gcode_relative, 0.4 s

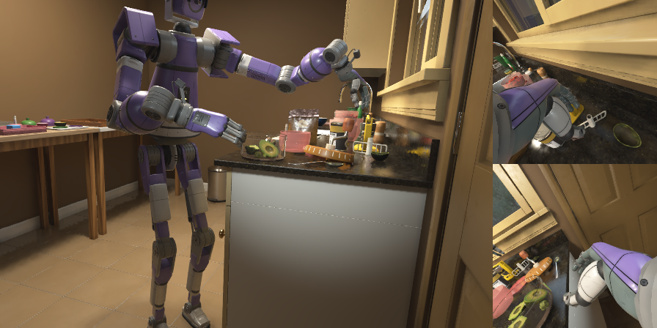R 519 -98 1004, -18 86 -47, 98 20 0, 48, tips 15 15 124, 21 79 126, 4 78 125, -12 79 121. L 562 467 1102, 26 0 -96, 4 -100 1, 38, tips 15 -20 124, 24 -73 125, 6 -74 125, -10 -40 66. Base. Camera 1251 -650 1099, -76 63 -19, 63 78 4

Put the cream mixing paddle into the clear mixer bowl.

T1 G91 G1 X0.0 Y0.0 Z0.0 A0.0 B0.0 C0.0 S48.1
T2 G91 G1 X12.2 Y29.5 Z-61.2 A0.0 B0.5 C1.2 S38.2
